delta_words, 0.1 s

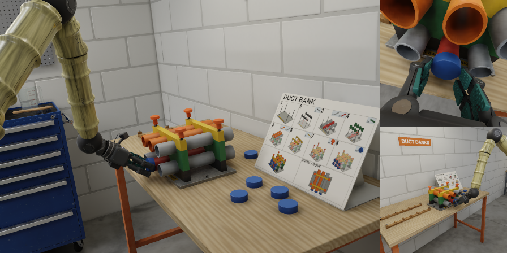R -217 474 1270, 71 62 33, 43 0 -90, 53. Base. Camera 526, -3 25 97, 99 10 0

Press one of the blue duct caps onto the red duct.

R right 1 down 2 away 1 tipaway 0 close 10 B500500500
